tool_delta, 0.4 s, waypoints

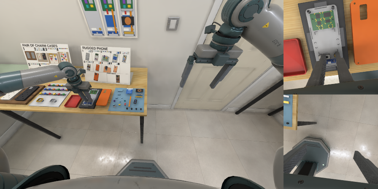R 255 294 321, 0 100 0, 100 0 -5, 128. L -390 544 427, 0 100 0, 100 0 -5, 25. Base. Camera 1383, 0 75 66, 100 0 0

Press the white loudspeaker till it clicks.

R501500500 L500500500500500500500 B500500500
